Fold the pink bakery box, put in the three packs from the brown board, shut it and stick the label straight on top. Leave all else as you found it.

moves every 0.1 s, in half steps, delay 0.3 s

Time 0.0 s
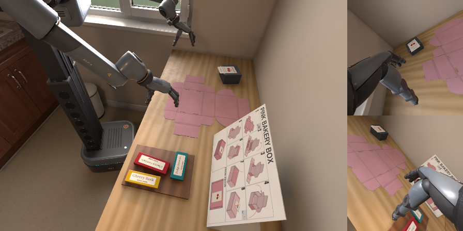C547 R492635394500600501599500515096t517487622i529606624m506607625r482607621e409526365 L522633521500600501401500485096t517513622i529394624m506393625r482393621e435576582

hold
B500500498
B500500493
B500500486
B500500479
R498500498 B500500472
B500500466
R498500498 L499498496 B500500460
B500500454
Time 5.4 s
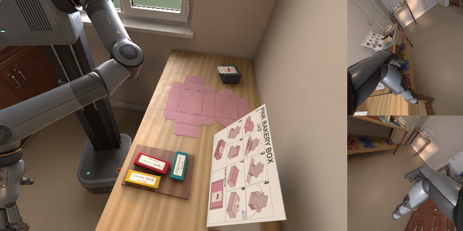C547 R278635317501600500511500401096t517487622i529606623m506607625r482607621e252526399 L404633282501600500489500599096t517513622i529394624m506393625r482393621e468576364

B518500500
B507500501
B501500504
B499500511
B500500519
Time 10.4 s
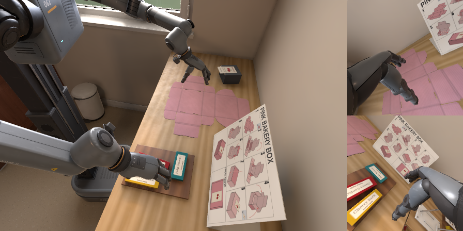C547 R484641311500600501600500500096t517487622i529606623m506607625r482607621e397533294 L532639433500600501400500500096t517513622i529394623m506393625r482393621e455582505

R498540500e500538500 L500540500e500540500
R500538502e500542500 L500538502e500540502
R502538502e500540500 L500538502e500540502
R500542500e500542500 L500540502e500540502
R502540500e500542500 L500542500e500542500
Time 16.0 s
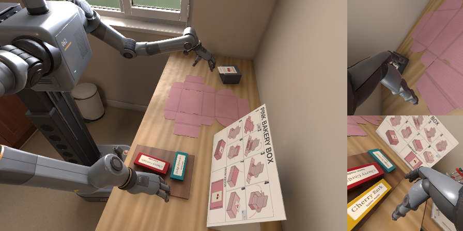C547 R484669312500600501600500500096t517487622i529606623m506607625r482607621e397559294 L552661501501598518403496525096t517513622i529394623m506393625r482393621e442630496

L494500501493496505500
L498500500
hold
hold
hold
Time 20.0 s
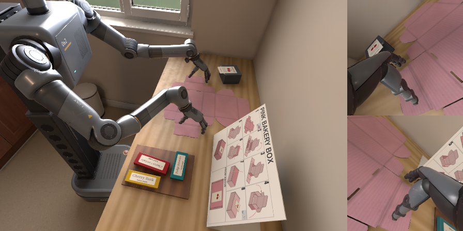C547 R531682400489599502598511482096t517487622i529606623m506607625r482607621e447624339 L549682501490599502402489519096t517513622i529394623m506393625r482393621e443630494

R498506500 L500506500
R500508500 L500508498
R500508500 L500508500
R500508500 L500508500
R500500500 L500498500
hold
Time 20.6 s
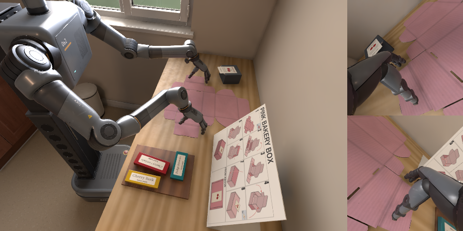C547 R531683400490599502598511482096t517487622i529606623m506607625r482607621e447624339 L550683501490599502402489519096t517513622i529394623m506393625r482393621e444630494

hold
L500500502
hold
hold
hold
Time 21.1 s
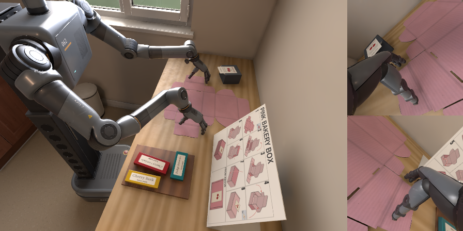C547 R531684400490599502598510482096t517487622i529606623m506607625r482607621e447624339 L550684501490599502402490519096t517513622i529394623m506393625r482393621e444630494

L500504500
L500508500
L500500500
hold
L500500500
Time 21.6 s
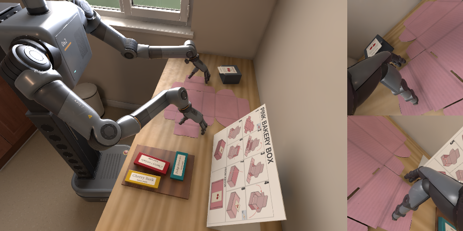C547 R531683400490599502598511482096t517487622i529606623m506607625r482607621e447624339 L550684501490600502402490519096t517513622i529394623m506393624r482393621e443630494

hold
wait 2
R489502502 L490504500
R475506503 L477508501498498502500
R458506505 L462508506
R445504509 L445506511m500503501
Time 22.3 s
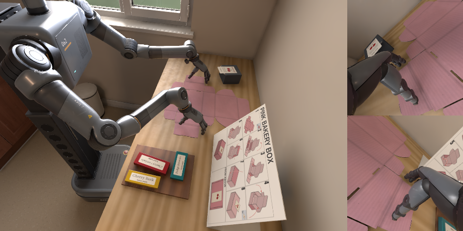C547 R530684400490599502598510482096t517487622i529606623m506608624r482607621e447624339 L549684501490599502402490519096t517513622i529394623m506392624r482393621e443631494

R432504512 L432506514502500502500m500504501
R421504516m500497501 L423506517
R415504517e468514479 L419506518m500505501
R417504517e469512481 L417506517499502504500
R417504517500502502500m500496501e468516485 L417504517
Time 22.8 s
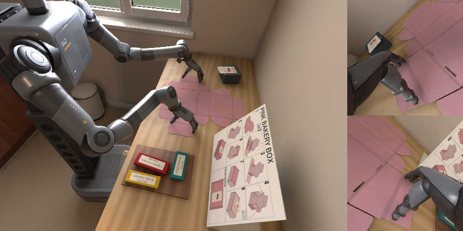C547 R515684403491600502598510482096t517487622i529607623m506609624r482607621e439629334 L534684504491600502402491518096t517513622i529393623m506391624r482393621e428640497

R417504517i500499500e468518489 L419504518m500504501
R417504515e469516491 L421506518
R417504515e469516493 L419506518m500503501
R419504516e468516495 L419506516
R421504516e470514498 L423504517
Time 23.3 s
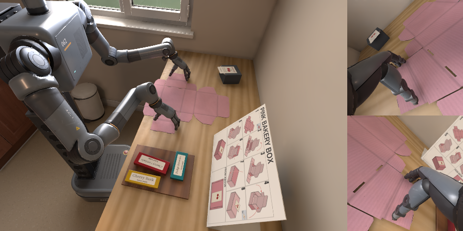C547 R493684408491600502598509481096t517487622i529605623m506607625r482607621e431632330 L513684508491600502402491519096t517513622i529394623m506393624r482393621e407646500

R436504515e476512499 L438504514
R453504511e484510501 L453506511499502504500
R474504505i500501500 L474506505m500502501
R489504502
hold
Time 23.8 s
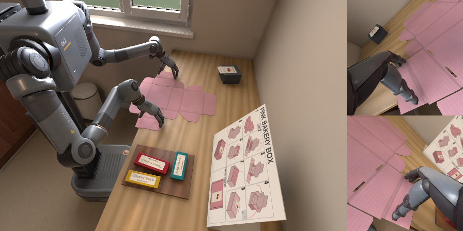C547 R475684411491600502598509481096t517487622i529606623m506607625r482607621e424636330 L495684512491600502402491520096t517513622i529394623m506394625r482393621e391647500

hold
L498504502
R500494500e500490500 L498496502e502490498
R500478500i500499500e500474500 L498478500e502472498
R500460500502502502500m500499500e500460500 L500460500e502460500
R498452500m500501500e500458500 L500452500m500499499e502456502
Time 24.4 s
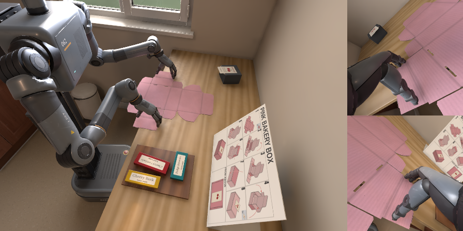C547 R473684412491600502598509481096t517487622i529607623m506607625r482607621e423635330 L494684512491600502402491520096t517513622i529394623m506393625r482393621e390647500

R498454500500500500500i500501500m500502499e500458500 L500454500m500498499e502458502
R500466500e500460500 L500466500e500460498
R502484500e500476500 L500484500e498476498
Lm500499500
L500500500
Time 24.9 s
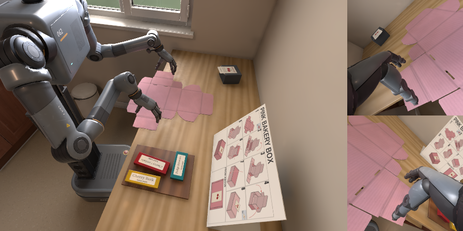C547 R473673412490599502597511480096t517487622i529607623m506606625r482607621e423624330 L494673512490599502403489520096t517513622i529394623m506394625r482393621e390636500

hold
hold
hold
B493500496
B479500489
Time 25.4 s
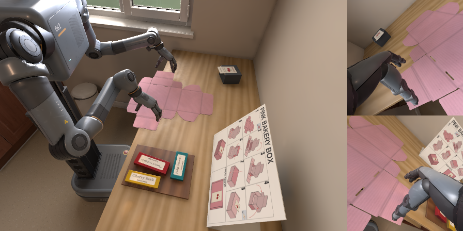C547 R473672412490599502597511480096t517487622i529606623m506607624r482607621e423624330 L494672512489599502403489520096t517513622i529394623m506393625r482393621e390635500

B467501483
B464501481
B472500486
hold
hold
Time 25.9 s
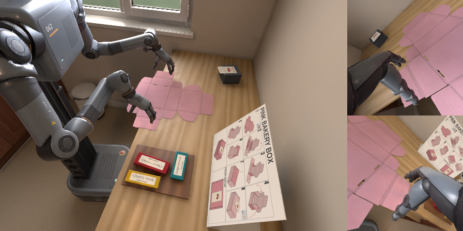C547 R461672408490599503596511476096t517487622i529606623m506607624r482607621e408624328 L486672507490599502404489524096t517513622i529394623m506393625r482393621e382635499

hold
hold
hold
R488494499
hold
